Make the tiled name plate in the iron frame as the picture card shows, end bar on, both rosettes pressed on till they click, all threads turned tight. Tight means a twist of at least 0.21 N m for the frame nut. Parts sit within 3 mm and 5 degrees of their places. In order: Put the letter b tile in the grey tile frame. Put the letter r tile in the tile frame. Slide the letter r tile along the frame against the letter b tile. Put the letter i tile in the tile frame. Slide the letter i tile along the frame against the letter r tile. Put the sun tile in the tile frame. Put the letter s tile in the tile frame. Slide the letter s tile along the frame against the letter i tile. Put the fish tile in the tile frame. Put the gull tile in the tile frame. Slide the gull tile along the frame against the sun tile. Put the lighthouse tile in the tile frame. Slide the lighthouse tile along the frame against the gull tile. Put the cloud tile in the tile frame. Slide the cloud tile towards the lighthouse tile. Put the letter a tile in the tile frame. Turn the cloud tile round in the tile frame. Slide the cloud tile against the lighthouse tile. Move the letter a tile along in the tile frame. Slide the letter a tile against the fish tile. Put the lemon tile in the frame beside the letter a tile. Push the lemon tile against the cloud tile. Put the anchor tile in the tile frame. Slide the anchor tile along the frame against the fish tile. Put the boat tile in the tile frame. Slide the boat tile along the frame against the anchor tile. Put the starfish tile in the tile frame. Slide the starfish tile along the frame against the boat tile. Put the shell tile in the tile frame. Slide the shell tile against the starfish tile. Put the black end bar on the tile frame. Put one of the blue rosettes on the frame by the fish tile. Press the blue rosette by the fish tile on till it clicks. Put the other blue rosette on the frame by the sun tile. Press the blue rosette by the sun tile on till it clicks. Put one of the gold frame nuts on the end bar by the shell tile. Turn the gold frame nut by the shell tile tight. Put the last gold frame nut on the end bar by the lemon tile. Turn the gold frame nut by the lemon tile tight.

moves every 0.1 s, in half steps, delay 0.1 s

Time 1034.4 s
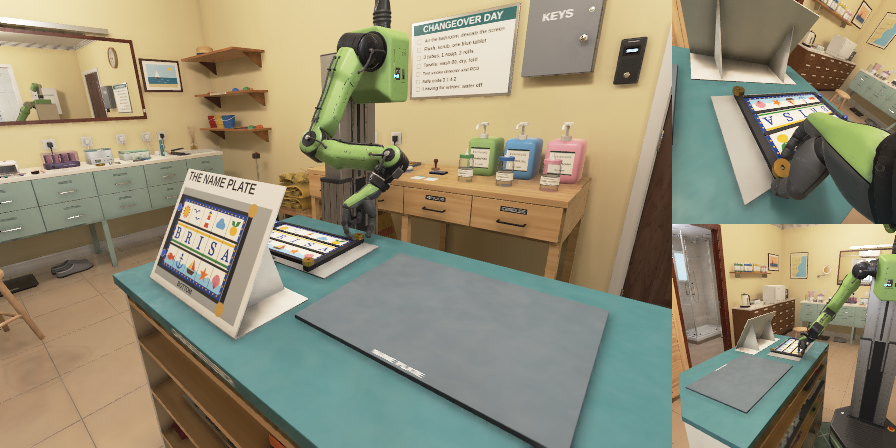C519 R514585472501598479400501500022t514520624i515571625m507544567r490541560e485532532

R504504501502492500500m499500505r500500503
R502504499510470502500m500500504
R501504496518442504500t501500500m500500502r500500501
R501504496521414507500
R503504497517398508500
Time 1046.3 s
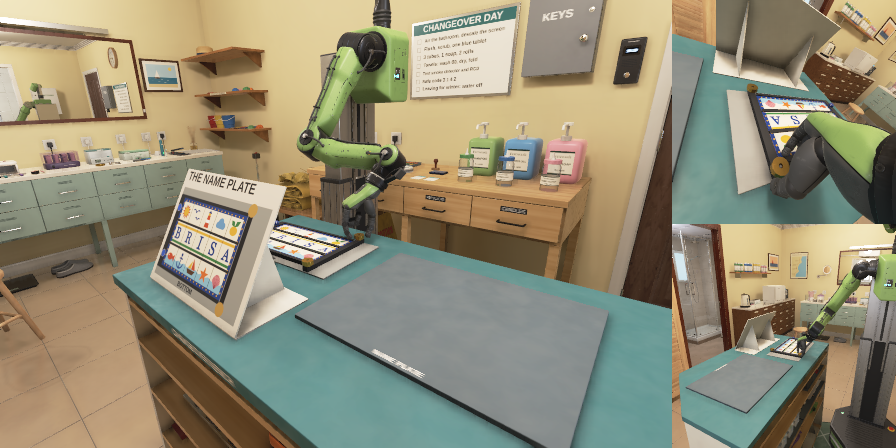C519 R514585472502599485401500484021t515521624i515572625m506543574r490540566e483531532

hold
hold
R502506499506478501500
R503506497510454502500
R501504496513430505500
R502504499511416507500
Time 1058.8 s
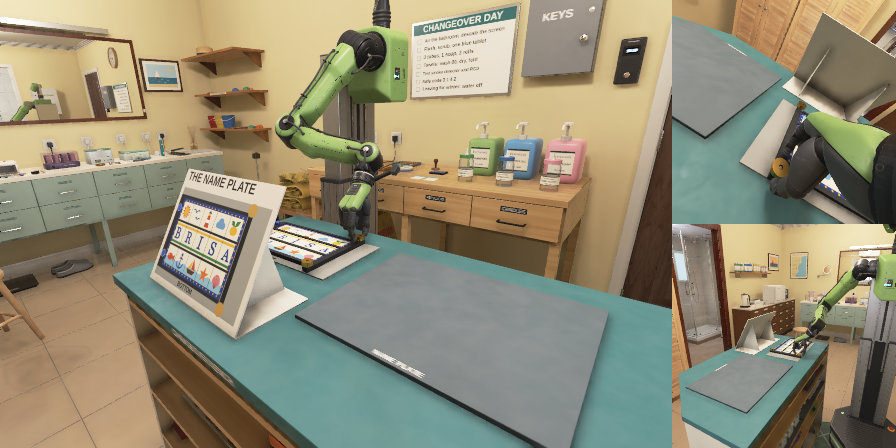C519 R514585470508599493437500422022t515521624i515573626m507544574r490540566e466520534

R506508501500500500500
hold
hold
hold
hold
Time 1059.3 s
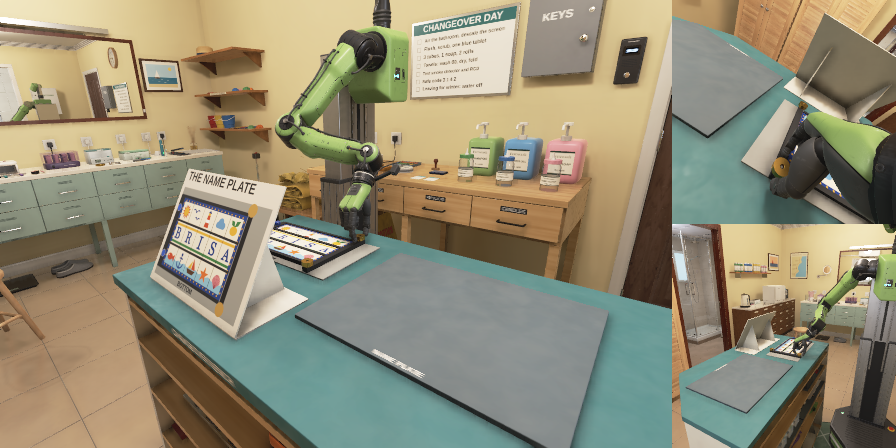C519 R514585470508599493438500422022t515521624i515573626m507544574r490540566e466520534

hold
hold
hold
R501506504
hold
hold
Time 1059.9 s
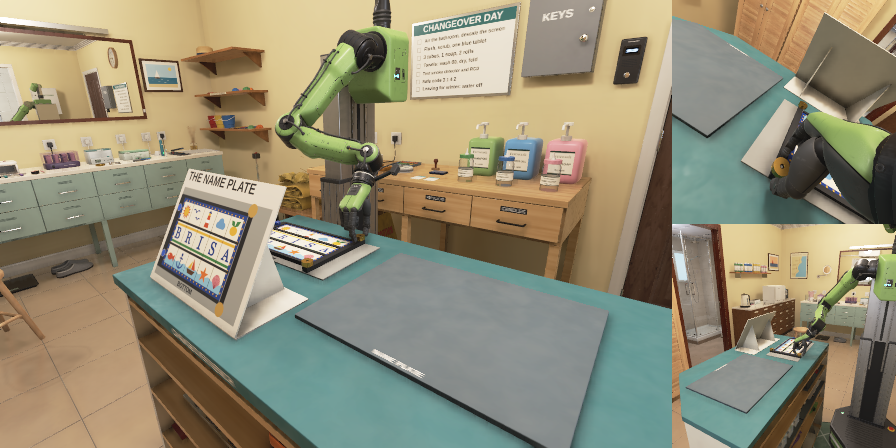C519 R514585470508599493438500422022t515521624i515573626m507544574r490540566e466520534

hold
Rt500505500i500494500
hold
Ri500494500
Rt500504500i500494500
Rt500504500i500494500
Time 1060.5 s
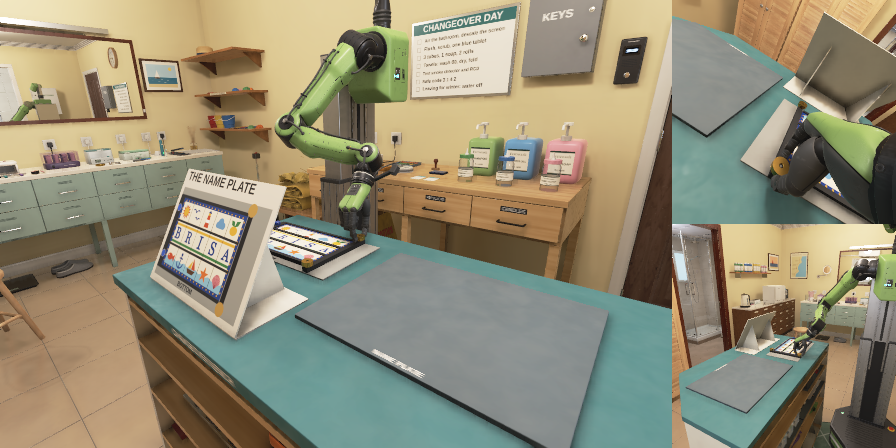C519 R514585471508599493438500422015t515525624i515567626m507544574r490540566e466520534

R504506501501502502500t501505499i501493498
R504506501503510505500t502519494i504480493m500500497r500501498
R504506501505524505500t503531488i506469486r500500497
R506506501503552503500t504536485i506466484m500500497
R506506501500576500500t505536485i506466484m500500497r500500497
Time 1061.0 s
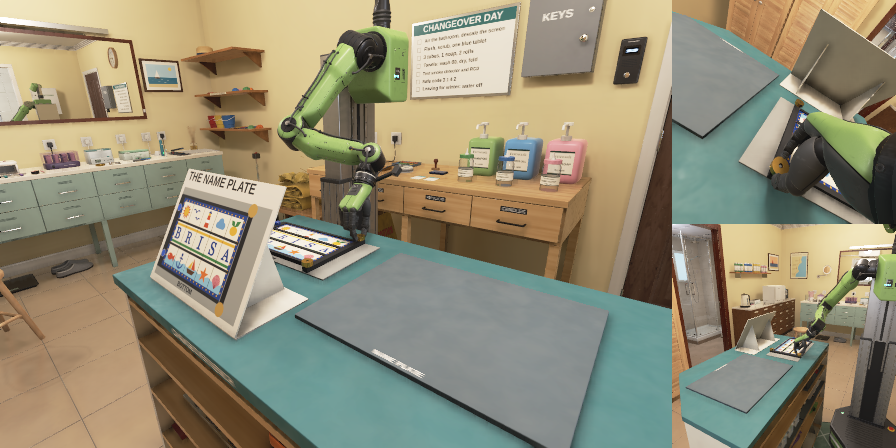C519 R514585471506600495432500427011t515528624i516564625m507544572r490540564e469522534

R506504501495576497500m500500497r500500497
R505504503492562498500t509535485i506467484m500500497
R503504505494536499500t511534485m500500497r500500497
hold
R503504503498504500500t515533486m500500497r500501497
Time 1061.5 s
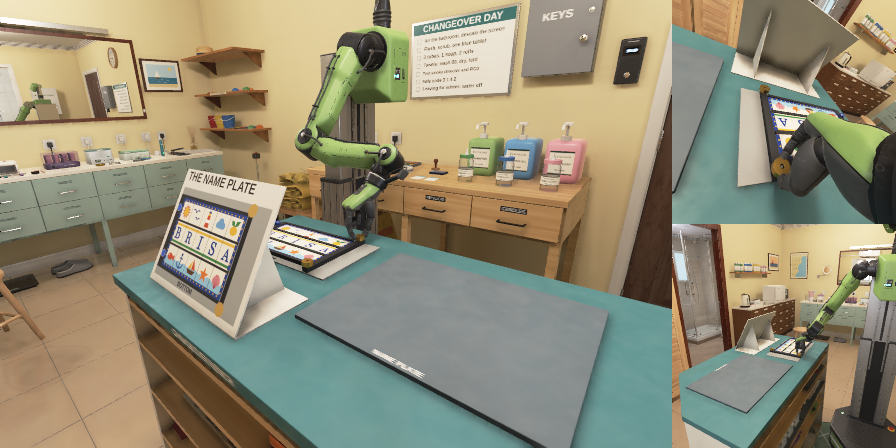C519 R514585470503599489404500472008t507530623i517563625m507544568r490540560e482530531

R503504503500502500500
Rt512526491i503474489
Rt504509498i501491497m500500501r500500501
Rt499499500i499501500r500499501
Rt499498500i499502500
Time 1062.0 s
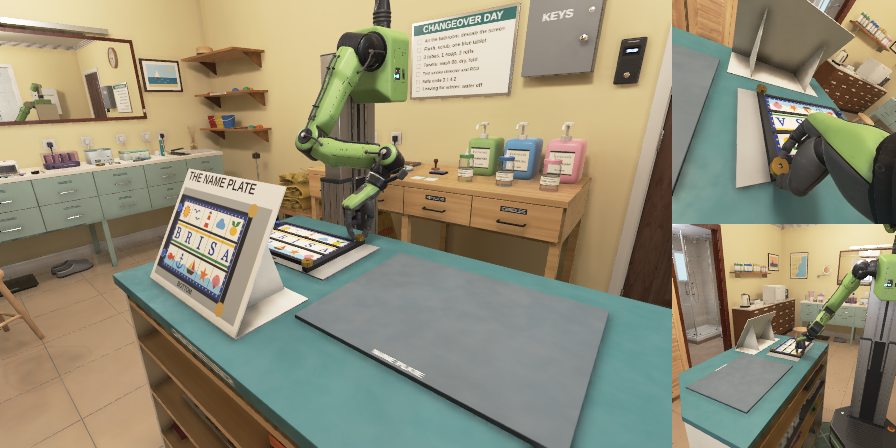C519 R514585471503599489404500473009t508529623i519563625m507544566r490541557e482530531

Rt500497500i499503500m500500501
Rt500496500i499503500
Rt504493500i498508499m500500504r500500504
Rt505494501i498505500m500499505r500500505
Rt506497501m499500505r500500506
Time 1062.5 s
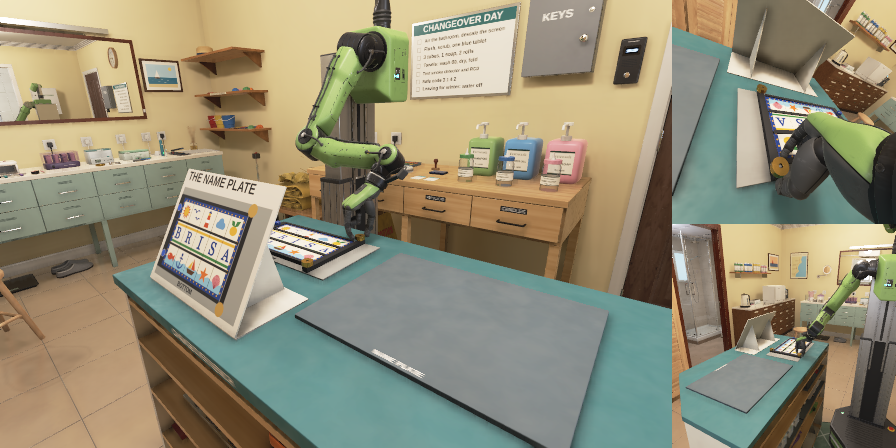C519 R514585471503599489404500473019t509523623i516570625m507544569r490540560e482530531

Rm499500504r500500504
Rt503500500r500500503
Rt502500500
Rt501500500
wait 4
R504504499m500500501
hold
hold
hold
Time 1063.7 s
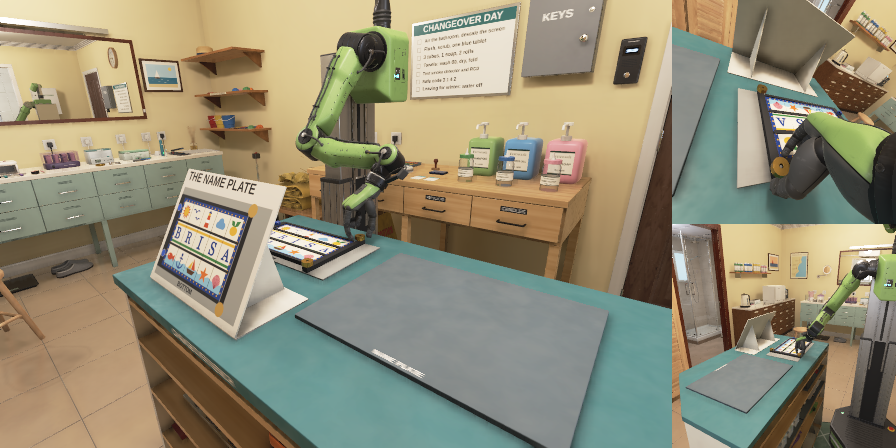C519 R514585471503599489404500474022t515521624i515572626m506543574r490540566e482530531

R504504499504482501500
R503504497507462504500
R501504496507438504500
R502504499505424503500
R503506503498432500500
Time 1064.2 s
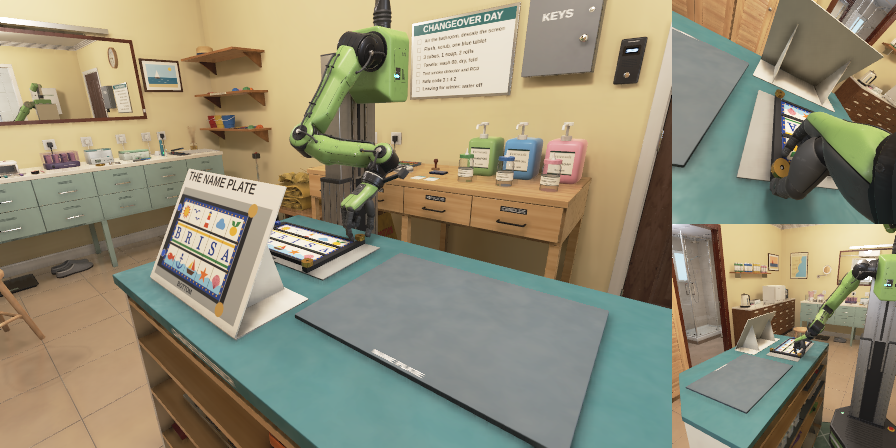C519 R514585470504600494417500445022t515521624i515572626m506543574r490540566e477528532

R503506503493450494500
R505506503495474495500
R506506501499490498500
hold
hold
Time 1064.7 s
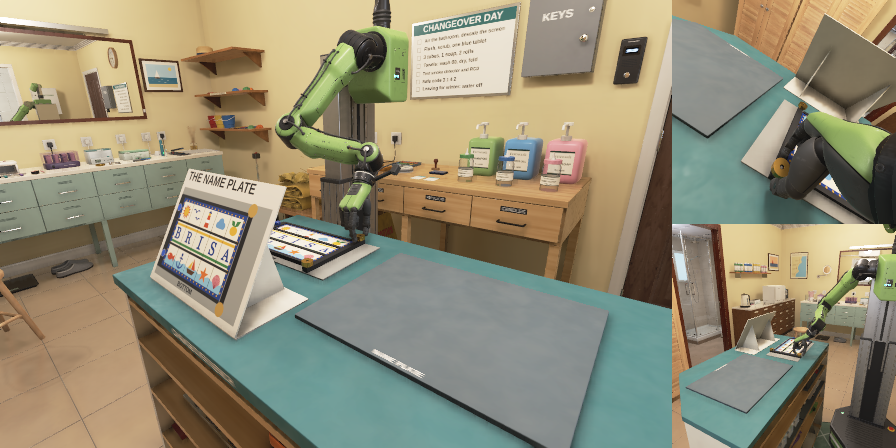C519 R515585470508599493438500422022t515521624i515572626m506543574r490540566e466520534

hold
hold
hold
R503506503
R501508504
hold
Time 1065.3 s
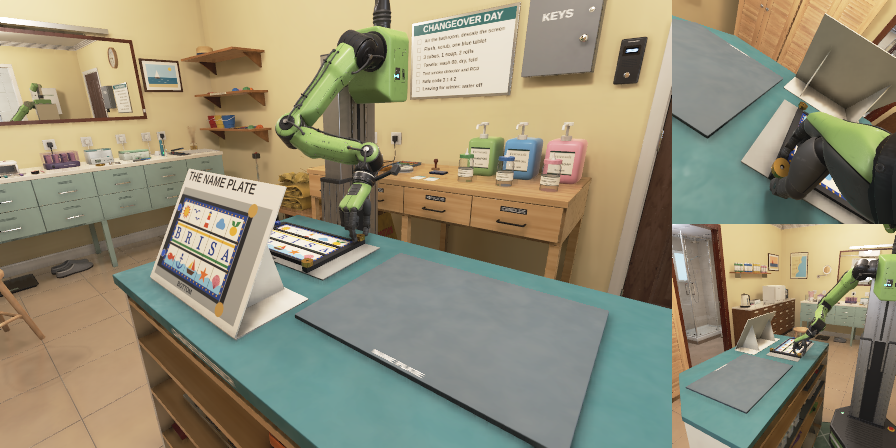C519 R515585470508599493438500422022t515521624i515572626m506543574r490540566e466520534

hold
hold
R504504501t500504500i499495500
Rt500505500
Ri500494500
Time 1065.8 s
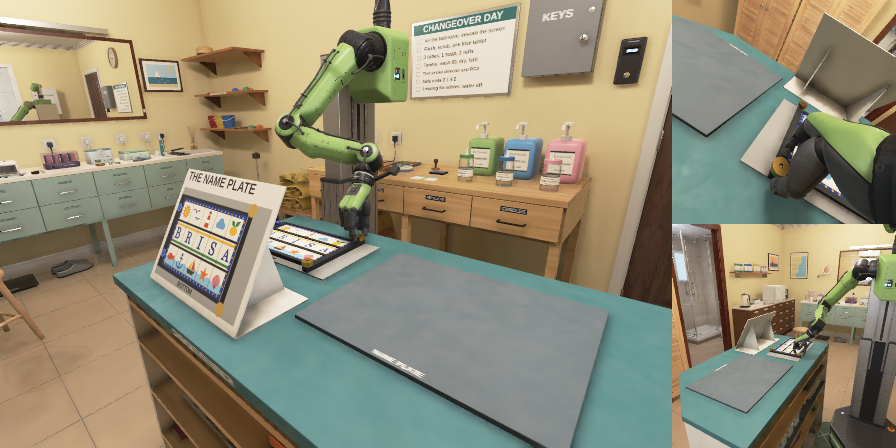C519 R514585470508599494438500422019t515523624i515570626m506543574r490540566e466520534

R503506503t500504500i500493500
Rt500504500
R503506503500502500500t500501500i500497499
R504506501501510502500t501513496i502485495m500500498r500500499
R504506501503524505500t503526491i505472489m500500497r500500497
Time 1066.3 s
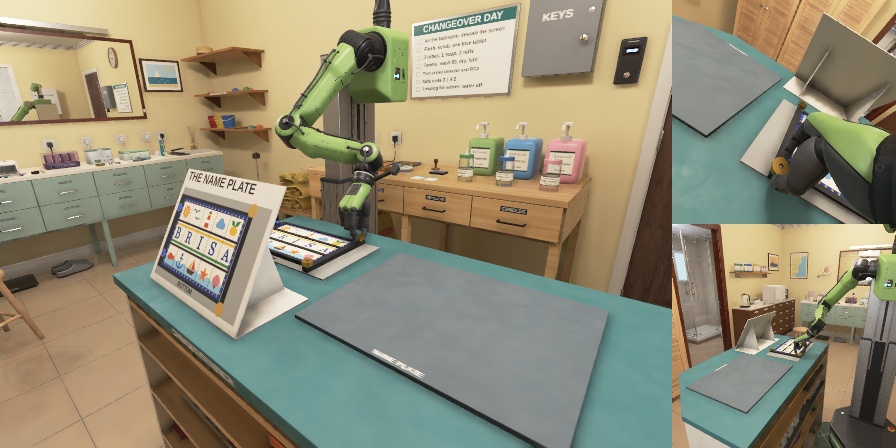C519 R514585470508599494437500423014t515526625i515566626m506543574r490540566e466520534

R504506501503552503500t504535485i507465483
R506504501500576500500m500500497r500500497
R505504503496576499500t505536485m500500497r500500497
R505504505492562498500m500500497
R503504505494536499500t511534486m500500497r500500497
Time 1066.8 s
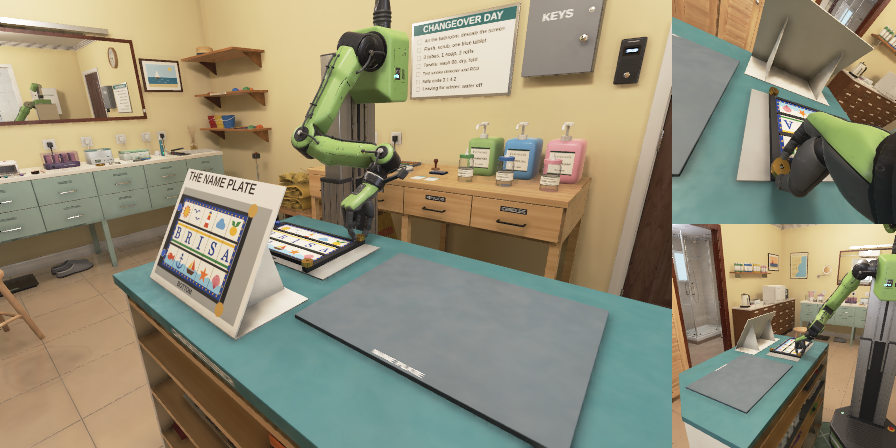C519 R514585470504600491407500463009t509529623i516563625m506544570r490540561e479528532

R503504505
Rt515534486m500500497r500501497
hold
Rt512526490i504475489
Rt504509498i501491497m500500501r500499501
Rt499499500i501500500
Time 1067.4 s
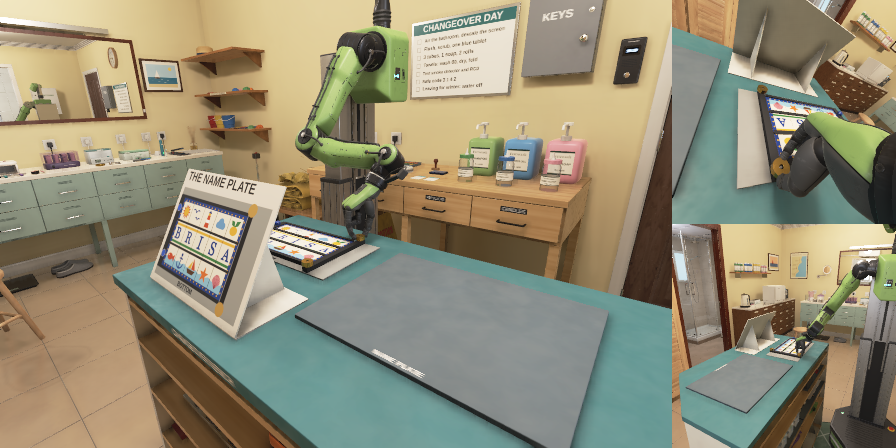C519 R514585470503599488404500473009t508529623i515563625m506544566r490541557e482530531

Rt499498500i501502500
Rt500497500i501503500m500500501
Rt500496500i500503500
Rt504494501i500507500m500500502r500500504
Rt506495501i499506500m500500505r500500505
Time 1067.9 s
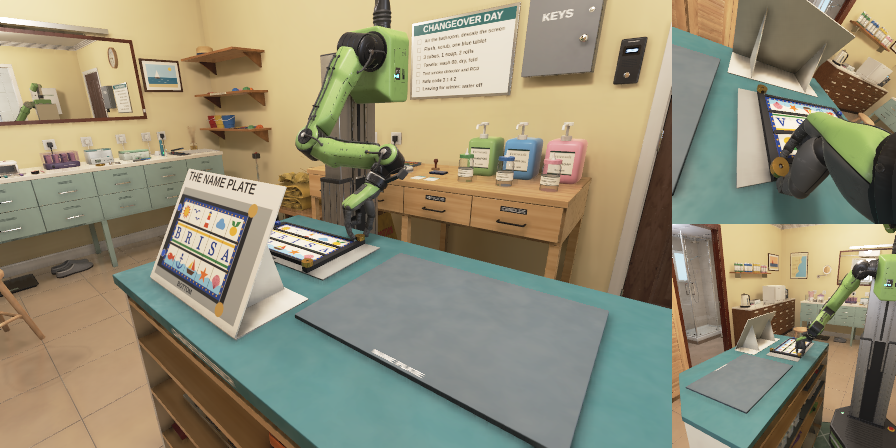C519 R514585471503599489404500473014t507526623i517567625m506544567r490540558e482530531

Rt506497501i499504500m500500506r500500505
Rt504499500r500500504
hold
Rm500500501
Rt501500500
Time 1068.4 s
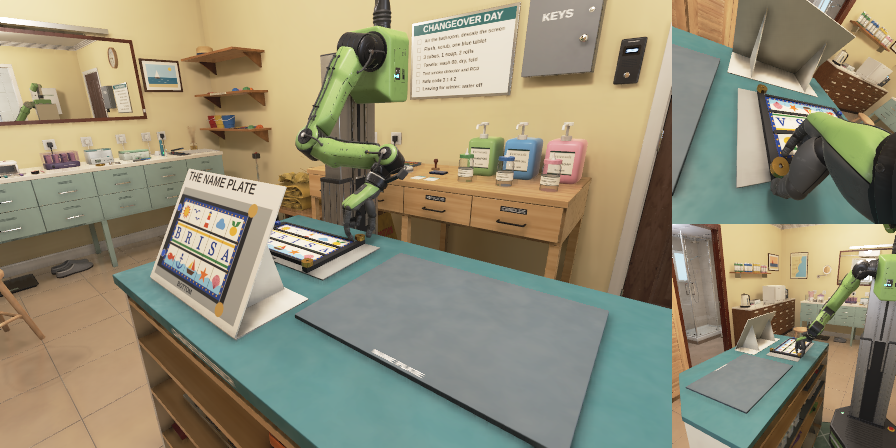C519 R514585471503599489404500473022t514521624i516572625m506543573r490540565e482530531

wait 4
R504504499
hold
R504504499
hold
hold
R504504499504484501500
R505504497506462501500
R503504497507438504500
R502504499505424503500
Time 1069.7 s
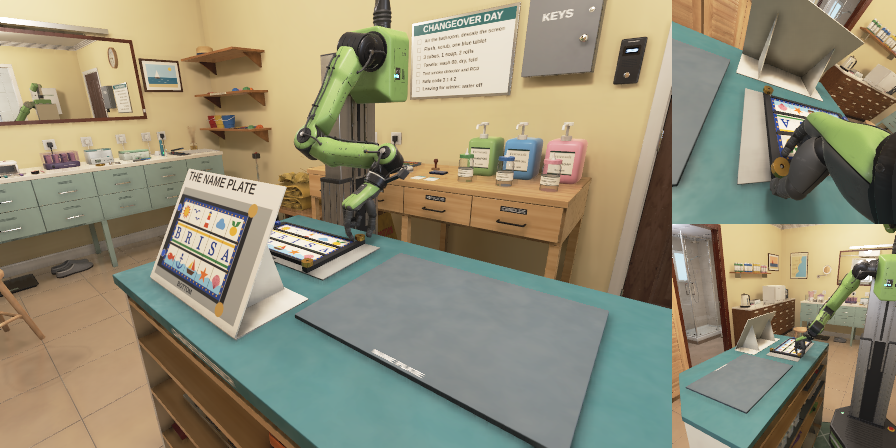C519 R515585470504600491408500462022t515521624i515572625m506543574r490540565e480529532

R502506500498432500500
R503506503493450494500
R505506503495474495500
hold
hold
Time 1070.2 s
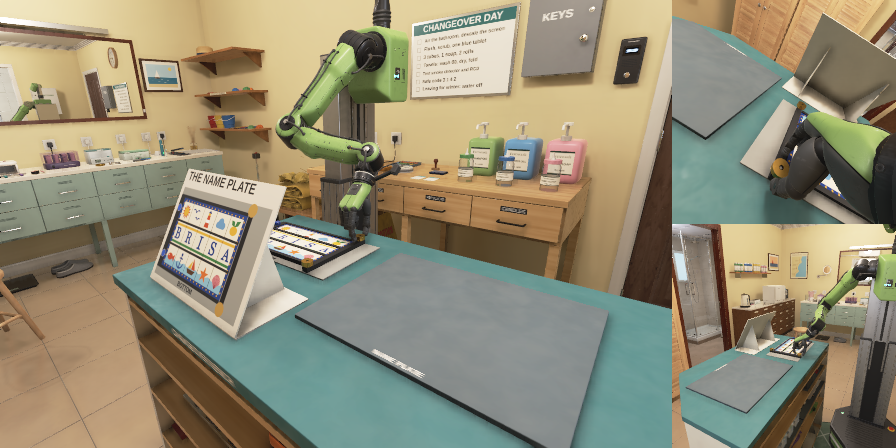C519 R514584470508599493437500422022t515521624i515572625m506543574r490540565e466520534

R503506503500500500500
hold
hold
hold
R504506501
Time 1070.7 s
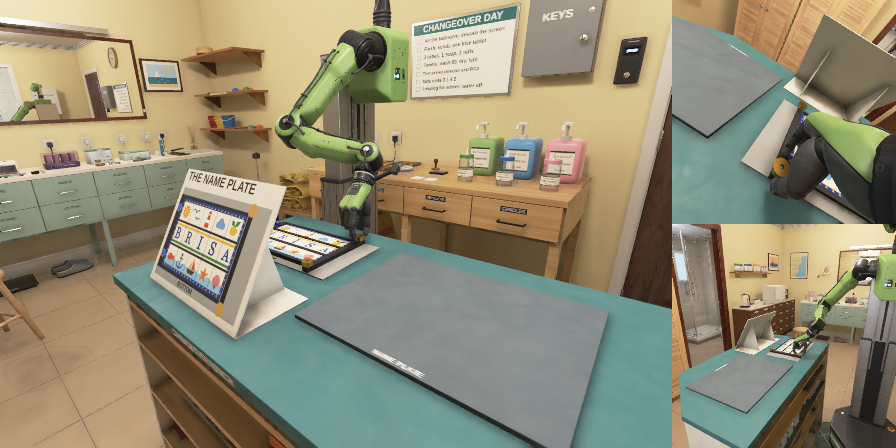C519 R515585470508599493438500422022t515521624i515572625m506543574r490540565e466520534

hold
hold
hold
R501508502
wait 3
R503506505t500504500i499496500
hold
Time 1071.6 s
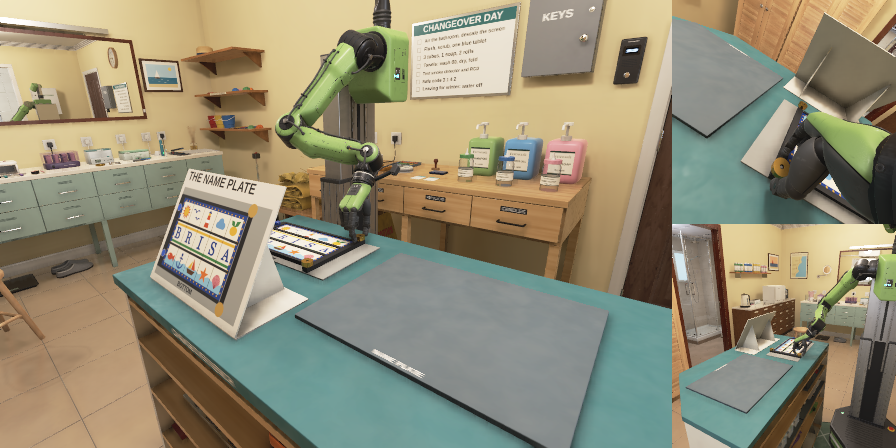C519 R514585470508599493437500422022t515521624i515572625m506543574r490540565e466520534

Rt500504500i500495500
Rt500503500i500495500
Rt500503500i500495500
Rt500503500i500495500
R504506501501510502500t500499500i500498499
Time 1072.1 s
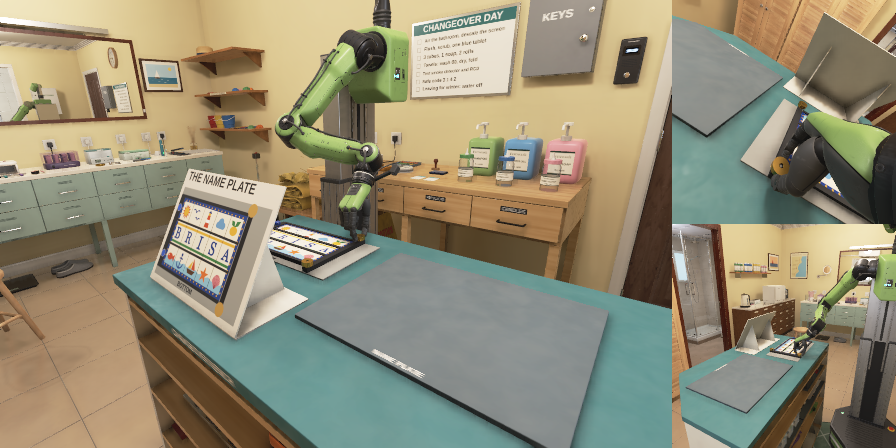C519 R514585471508599493437500422014t515526624i515567626m506543574r490540565e466520534

R504506501503524505500t501513497i502485496m500500499r500501499
R504506501503552503500t503527491i505473490m500500497r500500497
R505506503502576500500t504535485i506466484
R505506503496576499500t505535485m500500497r500500497
R505504503492562498500t506534485i503467483m500500497r500500497
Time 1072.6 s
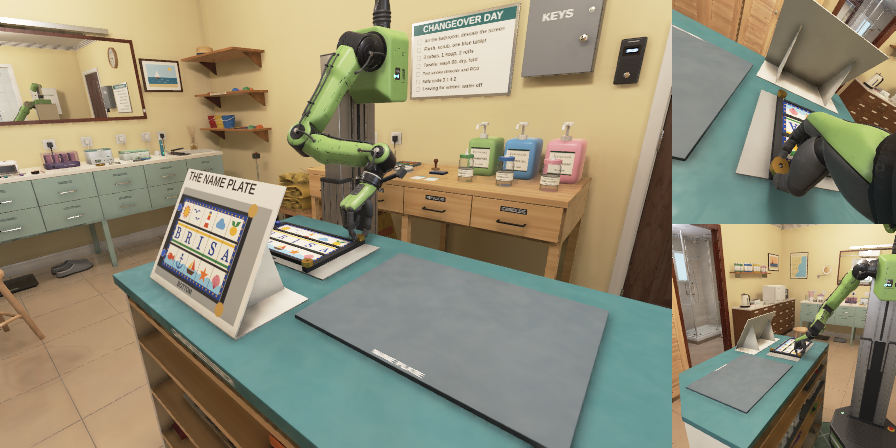C519 R514585471504600493412500453009t512529623i519564625m506543571r490540563e476527533

R503504505494536499500t510533486m500500497
Rt512529489i503470486m500500497r500500497
R503504505500502500500t514532486i504467484m500500497
Rt515533486m500500497r500501497
Rt511526491i503474489
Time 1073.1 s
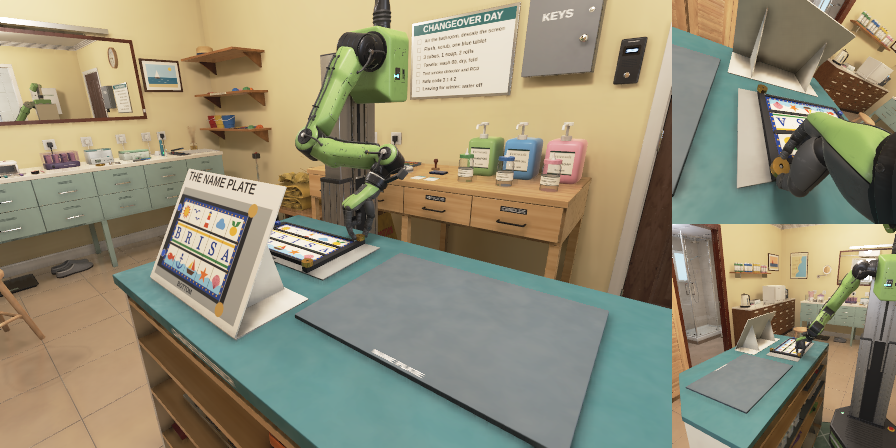C519 R514585471504599488404500473008t509530623i517563625m506543566r490540559e482530532

Rt503509498i500491497m500500501r500500501
Rt499499500i500501500m500500502
Rt500498500i502502500
Rt500497500i501503500
Rt500496500i500503500
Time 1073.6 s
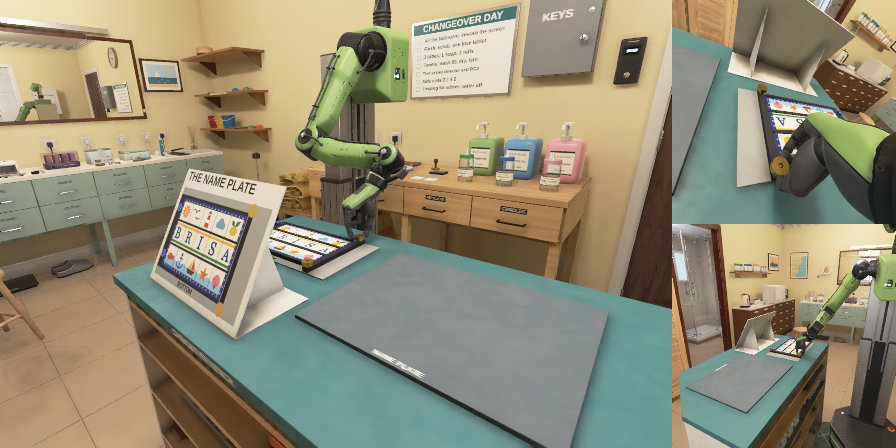C519 R514585471503599488404500473012t508528623i517566625m506543567r490540559e482530532

Rt503493501i499506500m500500503r500500503
Rt505495501m500500505r500500505
Rt505497501m500500505r500500505
Rt504499500i499501500m500500504r500500504
hold
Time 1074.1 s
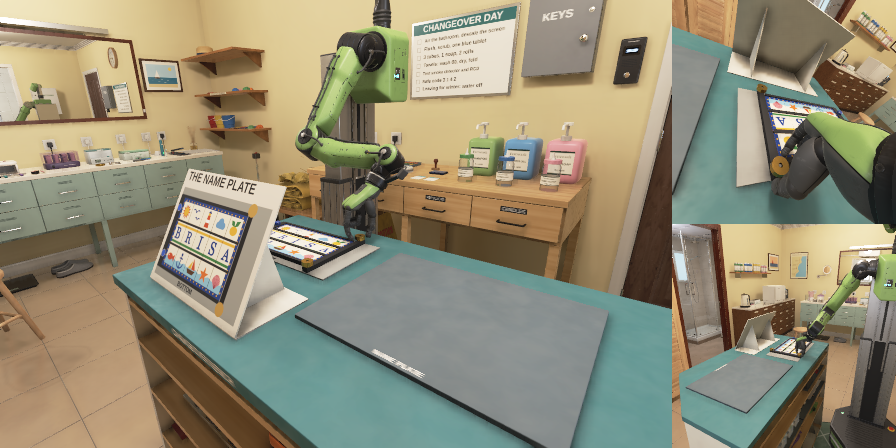C519 R514585471503599489404500473021t513521624i516572625m506543572r490540564e482530532

Rt501500500
Rm500500501
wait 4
R504504499
hold
hold
hold
R502492499498500501500t500491500i499508500
R504476499495498503500t500488500i499512500
R504462501495498503500i500510500
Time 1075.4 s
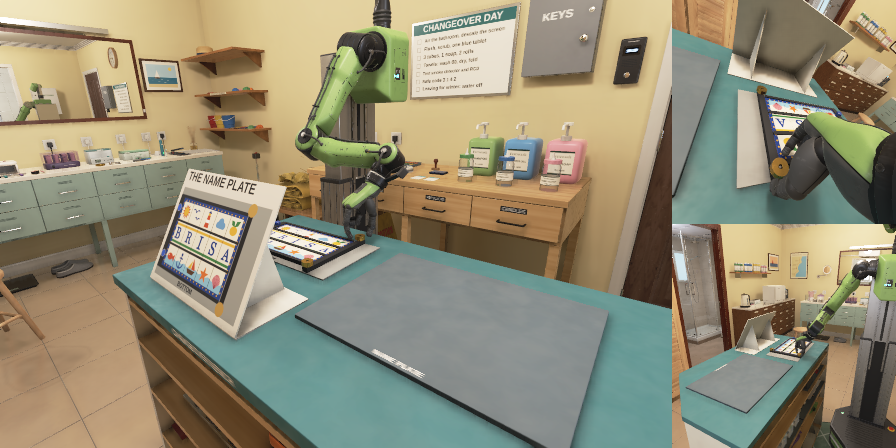C519 R514583471503599488404500473027t515517624i515577626m506543574r490540566e482530531

R505454505493498503500
R512456511492494498500
R522460520489490493500
R535450535485486484500
R545436552483480477500
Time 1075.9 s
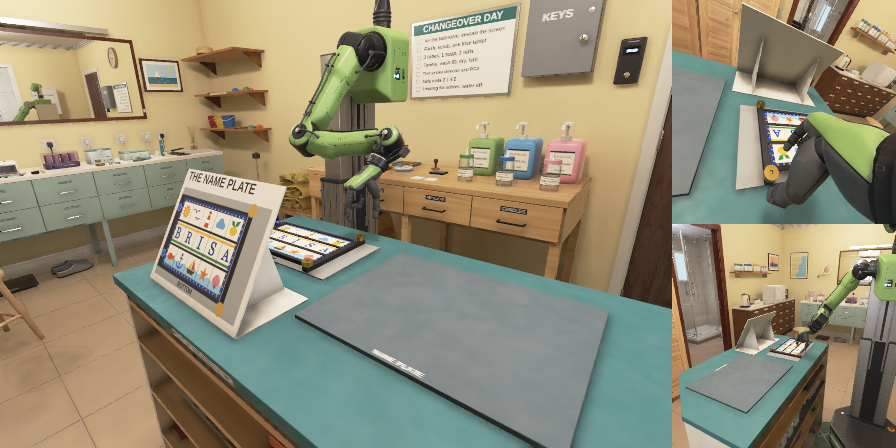C519 R517571473506598480405499468039t515510624i515584625m506543574r490540566e477527530

R547430564483478476500
R542436565487480476500
R533452553490486479500
R521472534495492486500
R512490517497496493500
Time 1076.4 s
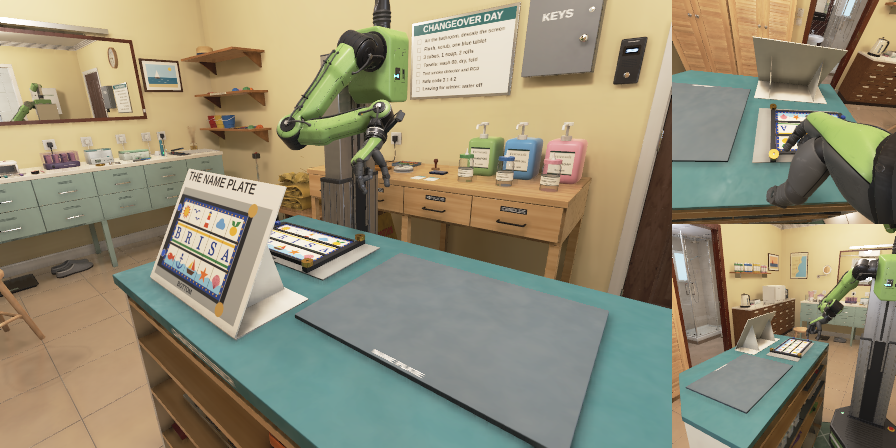C519 R527554487529591471413513453039t515510624i515584625m506543574r490540566e467521535

R507500506500498498500
hold
hold
R503506503
hold
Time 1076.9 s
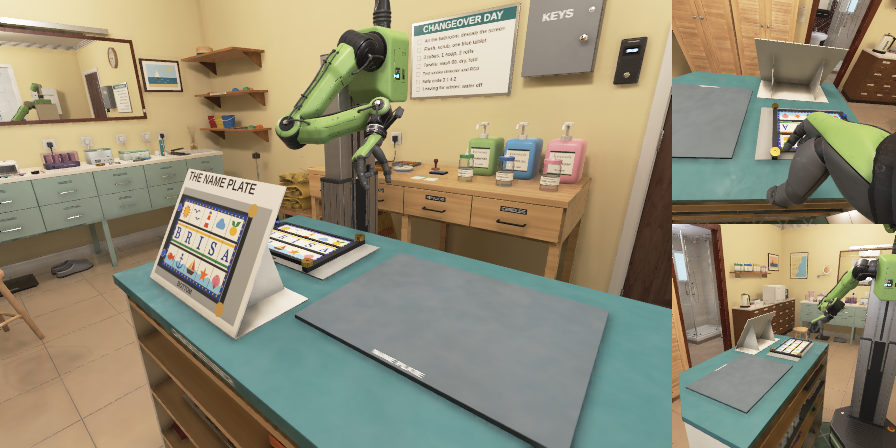C519 R528553488531591471414514452039t515510624i515584625m506543574r490540566e466521535

hold
hold
hold
hold
hold
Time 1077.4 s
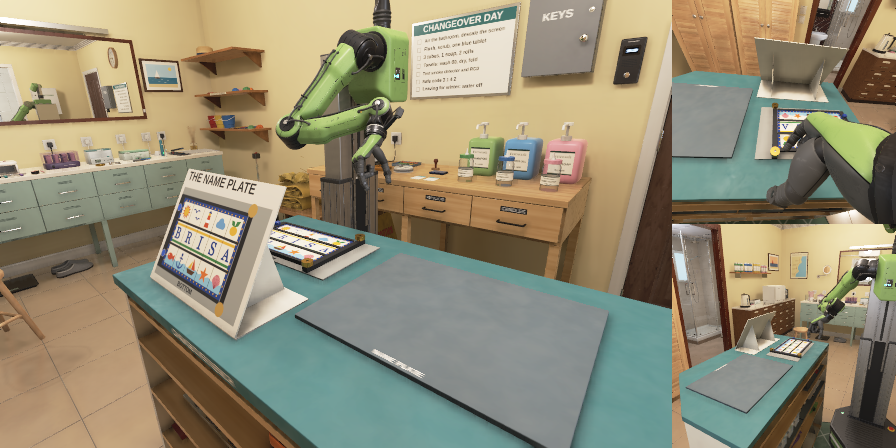C519 R528553488531591471414514452039t515510624i515584625m506543574r490540566e466521535

hold
hold
hold
hold
hold
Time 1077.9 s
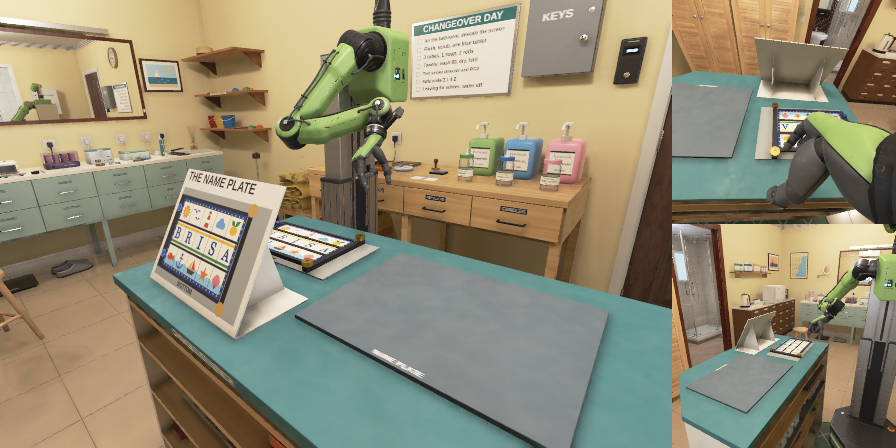C519 R528553488531591471414514452039t515510624i515584625m506543574r490540566e466521535

done
